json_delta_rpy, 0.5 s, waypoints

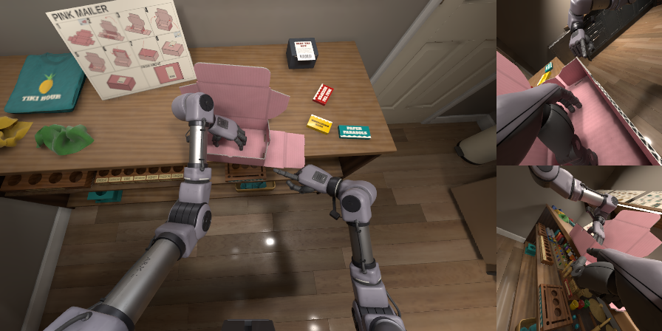R 414 -172 847, 20 32 -93, 48 79 38, 0, tips 41 83 84, 30 144 97, 5 40 64, -11 38 59, -27 36 55. L 554 75 877, -2 -1 -100, 6 100 -1, 80, tips 14 1 124, 25 -94 126, 5 -95 125, -15 -94 122, -38 -93 108. Base. Head 0 69. Camera 217 0 1526, 36 0 -93, 0 -100 0

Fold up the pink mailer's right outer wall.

{"right": {"position": {"x": -18.9, "y": 0.4, "z": -53.7}, "rotation": {"roll": 9.2, "pitch": -5.4, "yaw": -16.8}, "index": {"index_x": -0.1, "index_y": 1.8, "index_z": -3.0}, "middle": {"middle_x": 0.0, "middle_y": -0.4, "middle_z": -0.3}, "ring": {"ring_x": -0.1, "ring_y": -0.5, "ring_z": 0.0}, "little": {"little_x": -0.2, "little_y": 0.2, "little_z": 0.2}}, "left": {"position": {"x": -3.0, "y": 0.1, "z": -11.0}, "rotation": {"roll": 1.6, "pitch": 1.0, "yaw": 1.2}, "grip": 0.86, "thumb": {"thumb_x": 0.5, "thumb_y": -0.2, "thumb_z": -0.1}, "index": {"index_x": -0.5, "index_y": 0.9, "index_z": 0.2}, "middle": {"middle_x": 0.0, "middle_y": -4.5, "middle_z": 2.1}, "ring": {"ring_x": -0.2, "ring_y": -0.1, "ring_z": 0.0}, "little": {"little_x": 0.4, "little_y": -0.1, "little_z": 0.4}}, "base": {"forward": 0.0, "left": 0.2, "turn_left": 0.0}}
